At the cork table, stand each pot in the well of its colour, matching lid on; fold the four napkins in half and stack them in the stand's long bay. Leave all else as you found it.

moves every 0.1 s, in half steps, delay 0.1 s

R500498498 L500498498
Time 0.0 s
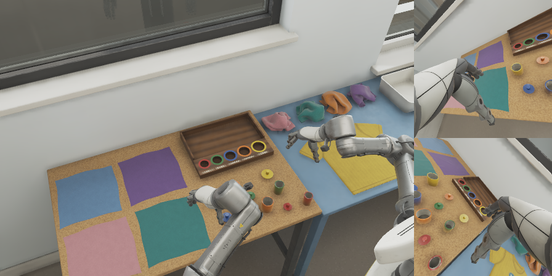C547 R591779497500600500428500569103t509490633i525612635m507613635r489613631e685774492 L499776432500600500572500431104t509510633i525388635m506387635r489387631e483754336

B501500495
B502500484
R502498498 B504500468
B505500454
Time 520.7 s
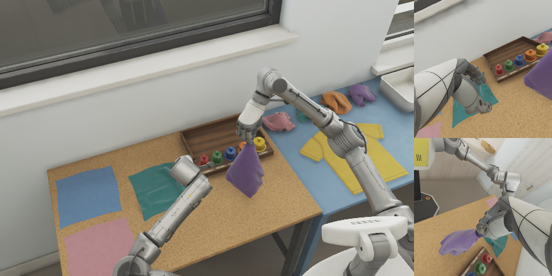C547 R537751489499600500435499424000t518548634i524556636m508549634r489551632e620740477 L486783473526596510537500407056t513485634i525413635m506413636r489413632e445765369

R526496497500468500500t504532483e494472490 L534508499509500478500
R528496497500468500500t504532483e490472492 L534508499510500480500
R526494499500470500500t504532483e488474490 L534506499510500480500
R526496499500470500500t504532483e486474490 L534508501508500480500
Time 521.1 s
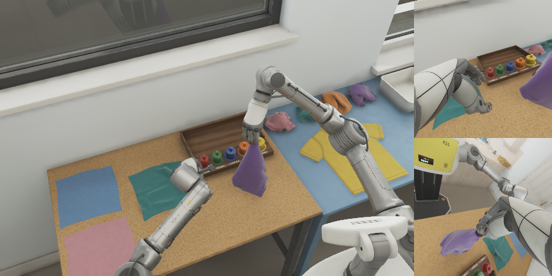C547 R542750489499600500455499411000t518548634i524556636m508549634r489551632e620735476 L494785474540590516537500407056t513485634i525413635m506413636r489413632e445771366

R526496497502470498500t504532483e484478490 L534508501508500480500
R526498497502468498500t504532483e488470486 L534508499509500478500
R524496497500468500500t504532483e490448480 L534508499509500478500
R524496497500470500500t504532483e489432472 L534508499510500480500
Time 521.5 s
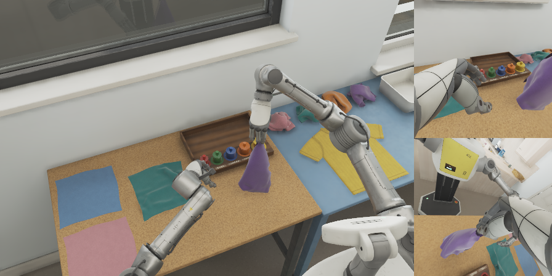C547 R547750489499600500477500403000t518548634i524556636m508549634r489551632e619729474 L501787474554581522537500407056t513485634i525413635m506413636r489413632e445778365

R526496497500470498500t504532483e483426462 L536508499508500480500
R526496497500472498500t504532483e475426457 L532510499508500482500
R520496498500474500500t504532483e463434453 L528506501508500484500
R518498498500480500500t504532483e459444449 L524504501506500486500
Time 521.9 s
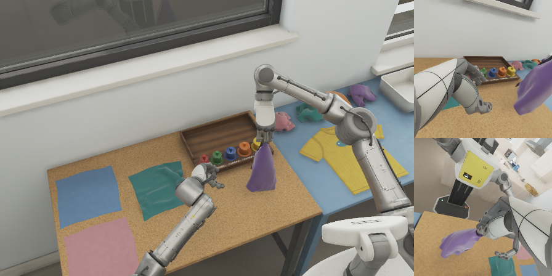C547 R552750489500600500499500400000t518548634i524556636m508549634r489551632e618713467 L509788475565571526537500407056t513485634i525413635m506413636r489413632e447786363

R516496500502488500500t504532483e467462463 L518504500504500490500
R512494500502494500500t504532483e482486484 L514502500504500494500
Rt504532483e490502496 L510500500502500496500
Rt504532483
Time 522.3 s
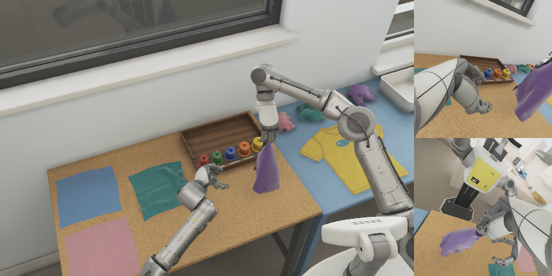C547 R554749489499600500510500400000t518548634i524556636m508549634r489551632e613703459 L512789475571565529537500407056t513485634i525413635m506413636r489413632e448792363

Rt504532483
Rt504532483 L502498498
Rt504532483
Rt504532483
